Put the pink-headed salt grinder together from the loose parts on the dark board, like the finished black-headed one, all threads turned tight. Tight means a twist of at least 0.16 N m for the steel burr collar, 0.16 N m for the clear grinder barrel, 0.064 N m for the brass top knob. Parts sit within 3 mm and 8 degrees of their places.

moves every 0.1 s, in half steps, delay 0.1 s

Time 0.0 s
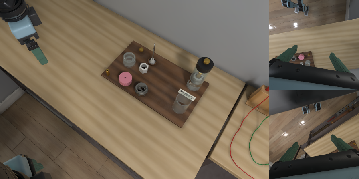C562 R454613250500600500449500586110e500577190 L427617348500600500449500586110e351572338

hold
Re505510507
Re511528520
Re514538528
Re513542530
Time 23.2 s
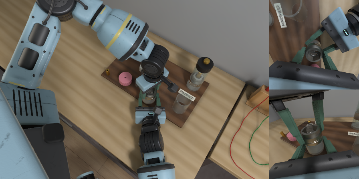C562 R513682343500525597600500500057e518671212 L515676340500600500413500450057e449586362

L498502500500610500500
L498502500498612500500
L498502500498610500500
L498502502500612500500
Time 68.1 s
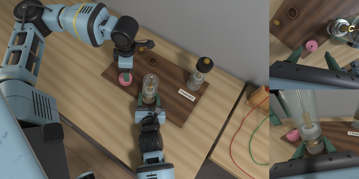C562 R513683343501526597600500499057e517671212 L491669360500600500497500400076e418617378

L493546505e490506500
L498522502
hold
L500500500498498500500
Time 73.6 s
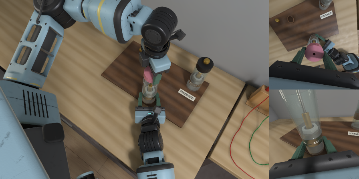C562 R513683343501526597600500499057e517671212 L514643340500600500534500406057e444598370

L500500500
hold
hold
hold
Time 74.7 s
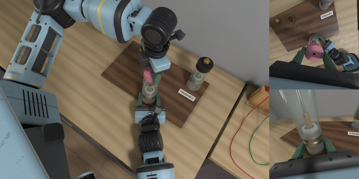C562 R513683343501526597600500499057e517671212 L514643340500600500534500406057e443598370

L500512500
L500512500
L500510500
L500510500
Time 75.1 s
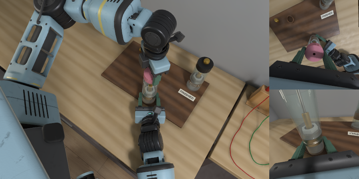C562 R513683343501526597600500499057e517671212 L514645341500600500534500406057e443599370

L500512500
L500512500
L500510500
L500510500
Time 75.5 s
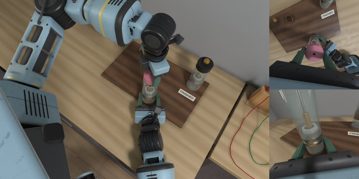C562 R513683343501526597600500499057e517671212 L514648341500600500534500406057e443600370

L500512500
L500512500
L500510500
L500510500
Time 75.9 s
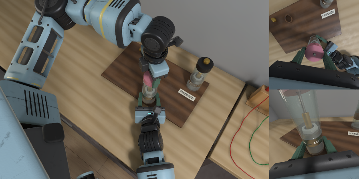C562 R513683343501526597600500499057e517671212 L514650341500600500534500406057e443600370

L500510498
hold
R500500500 L500500500
hold
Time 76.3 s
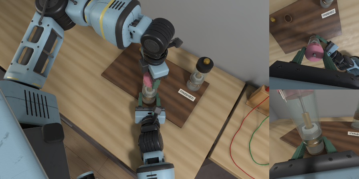C562 R513683343501526597600500499057e517671212 L514651341500600500534500406057e443601371

hold
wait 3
L500500500500500500513
hold
hold
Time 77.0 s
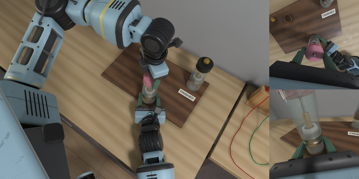C562 R513683343501526597600500499057e517671212 L514651341500600500534500406063e443601371

hold
L500496498
L500482500
L500466502500498500500
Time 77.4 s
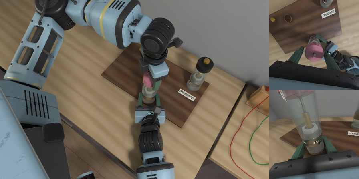C562 R513683343501526597600500499057e517671212 L514650340500600500534500406070e443600371

L499454506500496500500
L498454516500490500468
L496472536500476500500
L493492560500458500500
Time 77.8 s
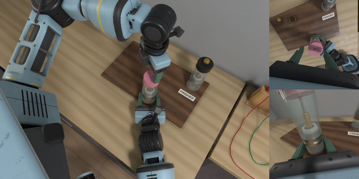C562 R513683343501526597600500499057e517671212 L514641343501600500540500408060e442597370

L491500586500438500500
L487500605500424500500e474516512
L486504613500418502500
L486514615500414500500
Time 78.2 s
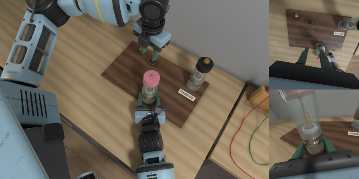C562 R513683343501526597600500499057e517671212 L512641363500600499578499438038e437599372

L489526610502412500500
L487544605502408500500
L489566593500408500500
L492582580500410500500e501534508
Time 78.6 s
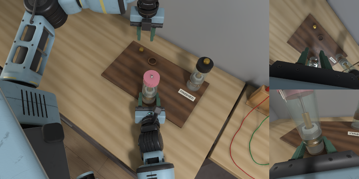C562 R513683343501526597600500499057e517671212 L509649386500600500600500501038e434602373

L493592568502414500500
L495598558502422500500
L495598546500438500500
L497588532500456500500
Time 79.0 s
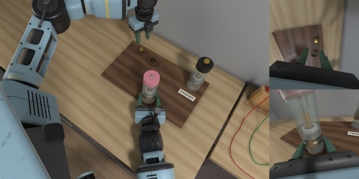C562 R513683343501526597600500499057e517672212 L508669400500600500581500558038e435609375

L499564516502476500500
L501538504
L500518500500500498500
hold
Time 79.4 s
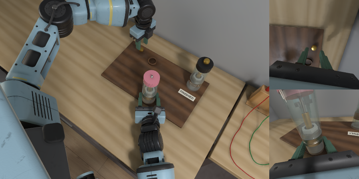C562 R513683343501526597600500499057e517671212 L508681404500600500571500570038e437614375

hold
hold
hold
L500516500
L498532498
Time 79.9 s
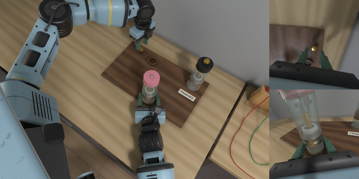C562 R513683343501526597600500499057e517671212 L508681404500600500571500570038e437614375

L498538498
L500534500
L500522500
hold
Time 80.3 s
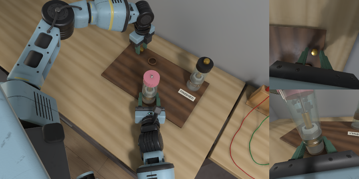C562 R513683343501526597600500499057e517671212 L507689403500600500572500570038e438616375

hold
L500498500500500500462
hold
hold
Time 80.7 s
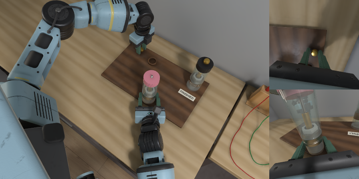C562 R513683343501526597600500499057e517671212 L507689403500600500572500570021e438616375

hold
hold
hold
L500484498500496500500
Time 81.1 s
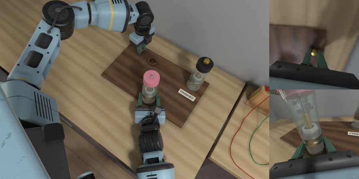C562 R513683343501526597600500499057e517671212 L507689403500600500572500570020e438616375

L501462496500488500500
L502436488500464500500
L501418478500440502500e488476500
L503408470500418502500
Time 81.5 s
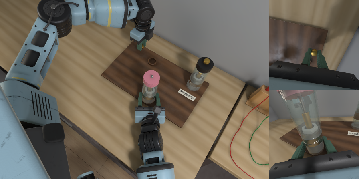C562 R513683343501526597600500499057e517671212 L508677401500600500551500586020e435612375

L504406464500406502500
L504408462500400502500
L506408462500400500500
L506412462498400500500
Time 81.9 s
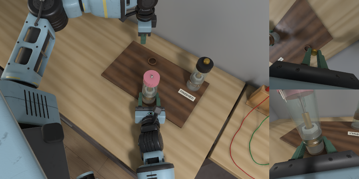C562 R513683343501526597600500499057e517671212 L508659394500600501491499600020e434606374

L505416458498400500500
L505424452500398502500e504468488
L507434444500400502500
L508452436500402500500e503452482
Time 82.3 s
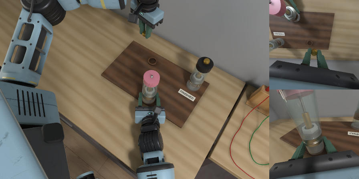C562 R513683343501526597600500499057e517671212 L510641384500600500425500566020e434598372

L509466429500404500500e498436473
L508480422498408500500e502446476
L509494418498410500500e505466483
L511500415500410500500
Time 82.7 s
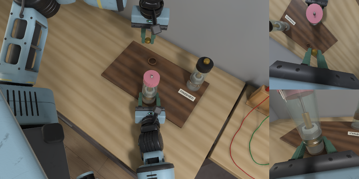C562 R513683343501526597600500499057e517671212 L511635366500600500400500494020e435585367

L512502413500410500500
L510500412500412500500
L509502414498412500500
L509504431498428500500
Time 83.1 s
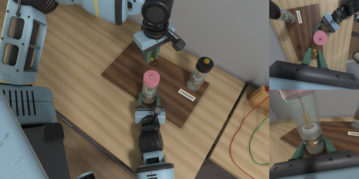C562 R513683343501526597600500499057e517671212 L513635349500600501420500440020e437579363

L505512456500454500500
L501516480500478500500
hold
hold
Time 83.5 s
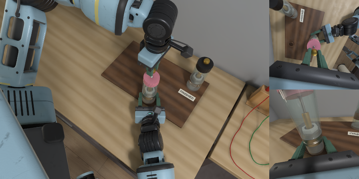C562 R513683343501526597600500499057e517671212 L514638340500600500442500419020e439575359

hold
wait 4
L500502500
L500506500
L500510500
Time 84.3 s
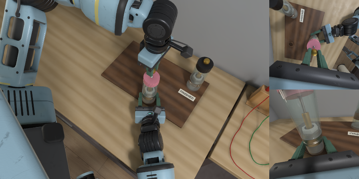C562 R513683343501526597600500499057e517671212 L514638341500600500441500419020e440575359

L502512498e503510507
L502512498
L500512500
L500510500
